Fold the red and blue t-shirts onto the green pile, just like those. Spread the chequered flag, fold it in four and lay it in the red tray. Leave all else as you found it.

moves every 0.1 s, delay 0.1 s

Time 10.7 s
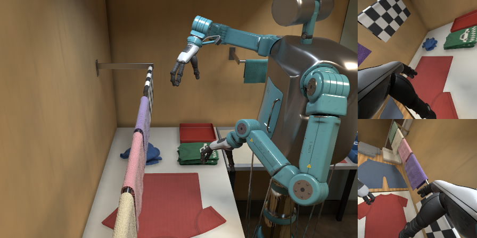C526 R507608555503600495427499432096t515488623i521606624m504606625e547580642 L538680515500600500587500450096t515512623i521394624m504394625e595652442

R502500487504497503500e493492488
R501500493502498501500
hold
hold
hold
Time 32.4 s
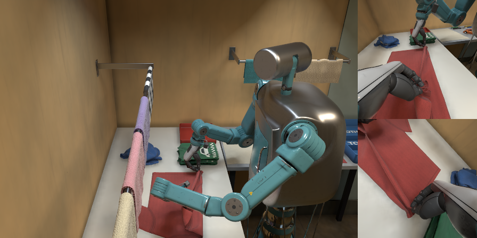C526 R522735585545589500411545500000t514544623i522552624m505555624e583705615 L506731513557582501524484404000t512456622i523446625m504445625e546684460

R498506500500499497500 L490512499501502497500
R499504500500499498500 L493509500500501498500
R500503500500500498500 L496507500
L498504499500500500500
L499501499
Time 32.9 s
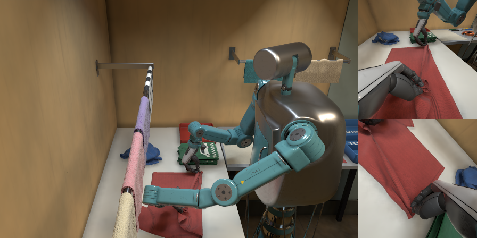C526 R522737585550586500414550500000t514544623i522552624m505555624e581705614 L501737513561579500521484403000t512456622i523446625m504445625e539678470

hold
hold
hold
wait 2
R500499500500500501500 L501498500
R500498500 L503495500499500501500
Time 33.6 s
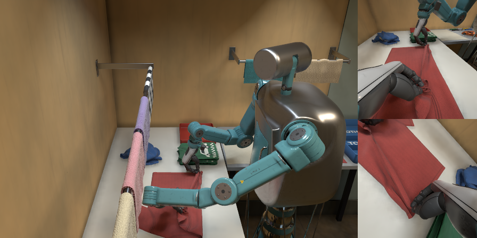C526 R522737585550586500414550500000t514544623i522552624m505555624e581705614 L501737513561579501521485403000t512456622i523446625m504445625e539678470

R501496501500500503500 L506492500500500502500
R502494501500500504500 L509490499500500503500
R503493500500500505500 L513486500500500503500
R504493500500500506500 L515484501500500504500
R504493500500500506500 L517485501500500504500
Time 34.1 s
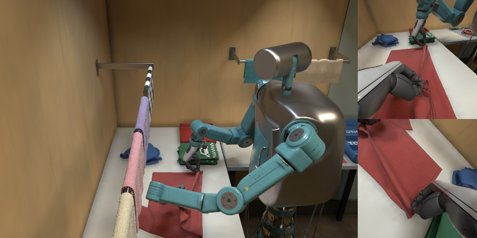C526 R522735585545589500411545500000t514544623i522552624m505555624e583705615 L505733513558582500521485404000t512456622i523446625m504445625e544682462

R505493500500500506500 L519486500500500504500
R505493500500500506500 L520487500500500504500
R505494500500500505500 L520488500500500504500
R506494500500500505500 L521490500500500504500
R507495500500500504500 L522491500500500504500
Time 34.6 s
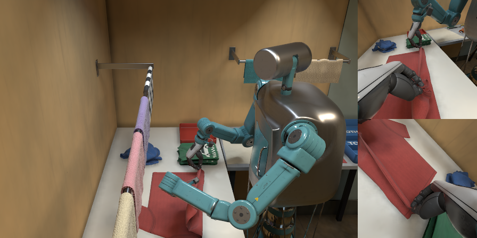C526 R524732585535594500406535500000t514544623i522552624m505555624e589706617 L514726513550586500523486404000t512456622i523446625m504445625e553687452

R507495500500500504500 L523491500500500503500
R507496500500500504500 L522492501500500503500
R506497501500500504500 L519495500500500503500
R505498501 L515497500500500503500
R504498500500500502500 L511498500
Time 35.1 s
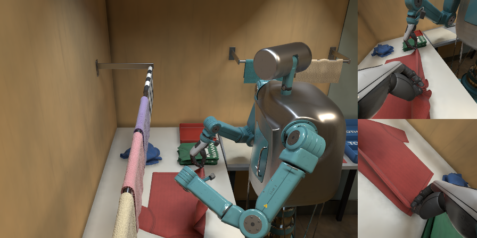C526 R527730585528596500404528500000t514544623i522552624m505555624e594706619 L525722513544590499524488404000t512456622i523446625m504445625e561690445

R503499500 L508499500
hold
L501500500501501500500
hold
L500500500500500500500
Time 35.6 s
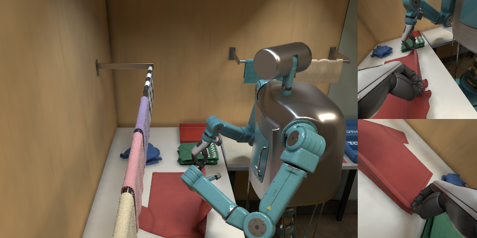C526 R529729585526597500403526500000t514544623i522552624m505555624e596706619 L529721513543590500524488404000t512456622i523446625m504445625e563691443

hold
hold
R501502500500499502500
R504505500500498504500
R507509500500497507500
R508512501499496508500
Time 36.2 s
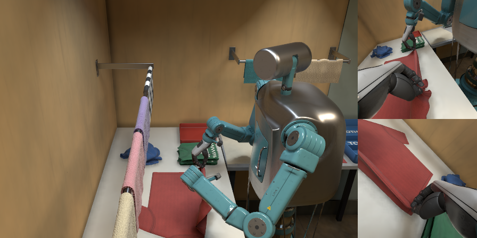C526 R529730585524597500403524498000t514544623i522552624m505555624e598706620 L529721513543590500524488404000t512456622i523446625m504445625e563691443

R509514501499495509500
R509514501499496510500
R510513501500497510500
R510512501500498509500
R509510501500499507500
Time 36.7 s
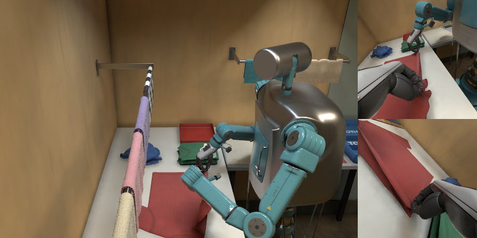C526 R533737585507600501401508491000t514544623i522551624m505555625e614702625 L529721513543590500524489404000t512456622i523446625m504445625e563691443

R506507501500500505500
R503504500
hold
hold
hold
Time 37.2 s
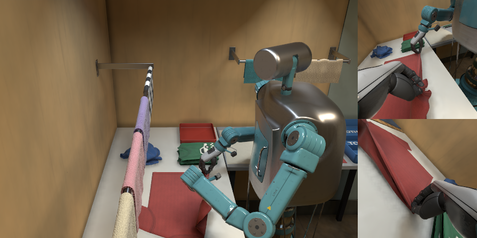C526 R535740585500600501400500491000t514544623i522551624m505555625e621700626 L529721513543590500524489404000t512456622i523446625m504445625e563691443

R501500501
R502499501t504523489i498486493m500492496
R503499501499499501500t502505497i499499498m499501499
R503498501499497500500t501495501i500504501m499502500
R504497501500494500500t502486502i501511501m500508501e498493516
R505495501500491500500t503489502i500507501m500504501e496491519
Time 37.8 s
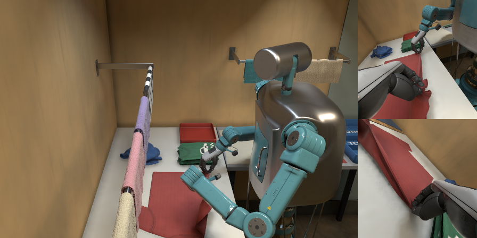C526 R537739586500600500401500488000t514541623i521555625m504557625e622699628 L529721513543590500524489404000t512456622i523446625m504445625e563691443

R505494500499490500500t501488501i500509501m500508501e497490519
R505494500499490500500t500490500i500509500m500509500
R504494500500490500500t500493500
R504495500500490500500i500504500m500504500
R503494500500490500500t500499500
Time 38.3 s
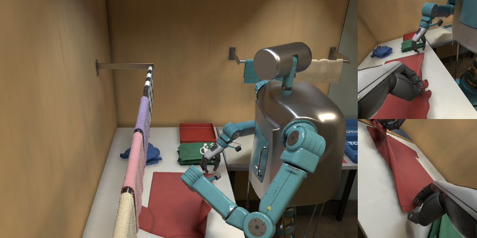C526 R539736586500600500405500470029t515525624i521569625m504569625e620694637 L529721513543590500524488404000t512456622i523446625m504445625e563691443

R503494500500490500500
R503494500500490500500
R503495501500490500500
R502495501499490499500
R502495500499491499500
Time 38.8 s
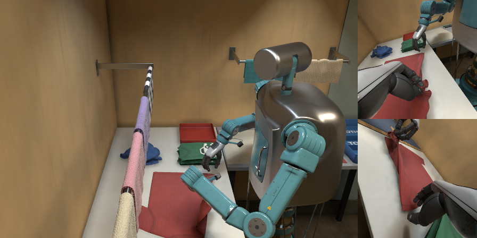C526 R541733586499600500412499453030t515524624i521569625m504570626e616689645 L529721513543590500524488404000t512456622i523446625m504445625e563691443

R501496500500492500500
R501497500500494500500
R501498500500496500500
R500498500500497500500
R500499500500498500500
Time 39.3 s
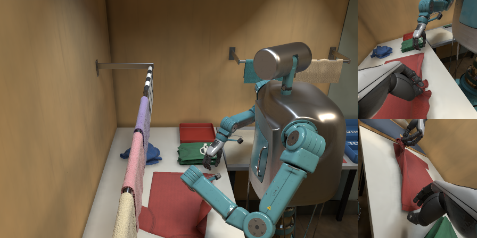C526 R541732586500600500418500443030t515524624i521569625m504570626e613684651 L529721513543590500524488404000t512456622i523446625m504445625e563691443

hold
hold
R500503498500497500500t500501500i500499500m500499500
R500506495500494500500t500503500i500497500m500497500
R500509493500492500500t500505499i500497499m500498499
R500510492500490500500t500502500i500498500m500498500
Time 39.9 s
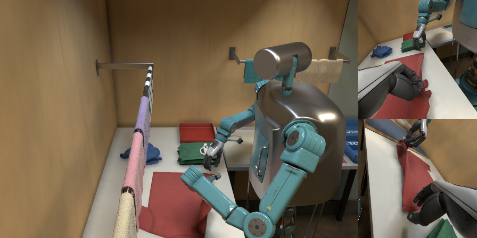C526 R541733585500600500421500439028t515525624i521568625m504568626e611684652 L529721513543590500524488404000t512456622i523446625m504445625e563691443

R501512491500489500500t500503500i500498500m500499500
R501511491500489500500t501510498i500493499m500496499
R500509492500490500500t500502500i500497500m500497500
R500507495500492500500t500507498i500495499m500497499
R500504497t499497501i500502501m500499501
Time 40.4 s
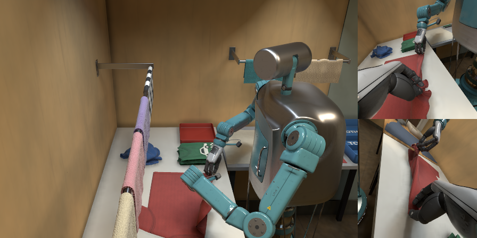C526 R541738581500600500433500425014t516534623i521562625m504564625e606685652 L529721513543590500524488404000t512456622i523446625m504445625e563691443

Rt500503500i500498500m500499500
Rt500496502i500502501m500500501
Rt500497501
hold
Ri500501500
R500502500
R500505500
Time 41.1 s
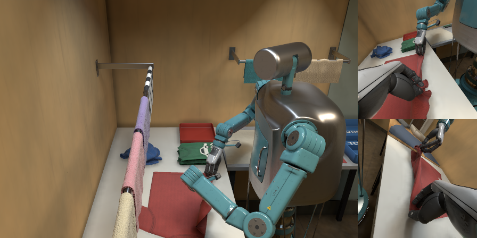C526 R541739580500600500436500423018t515530625i521563626m504563626e605685652 L529721513543590500524488404000t512456622i523446625m504445625e563691443

R500506500
R500506500500499500500
R500506500
R500506500
R501505500m500501500
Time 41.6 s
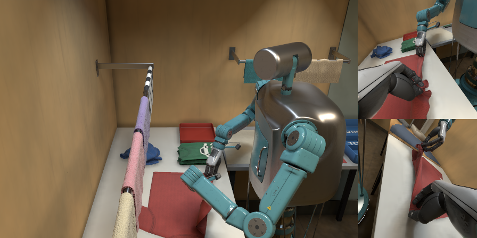C526 R541742580500600500437500423018t515530625i521563625m504563625e605686651 L529721513543590500524488404000t512456622i523446625m504445625e563691443

R501499501
R501499501
Ri500501500
hold
hold
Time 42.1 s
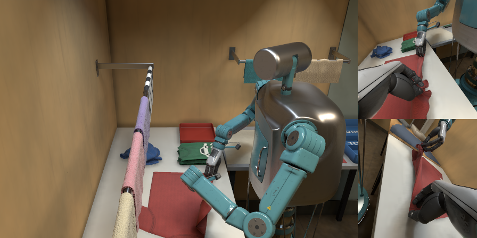C526 R541741580500600500437500423018t515530625i521563625m504563625e605685651 L529721513543590500524488404000t512456622i523446625m504445625e563691443

hold
R500501500
R500502500m500501501
hold
R501502500
Rt500503499i500499500m500500501
R501503500t501509498i500495499m500498500
Rt501515496i500492498m500496499
Rt501514495i499491497m500496498
R501502501t502517494i499489496m500494498
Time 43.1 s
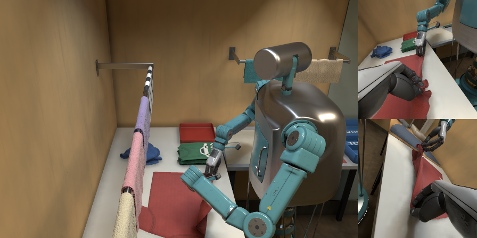C526 R541742580499600500437499423003t516541622i521558624m504560624e605686651 L529721513543590500524488404000t512456622i523446625m504445625e563691443

Rt501513495
R500502501i500491497
Rt501511496m500497500
Rt501508497i500492498m500498500
R500503500t501505498i499494498m500499500
Rt502509496i499492497m500497499
R501502501t502509497
Rt503518492i499487495m501495498
R500503501t504524488i499482492m501493497
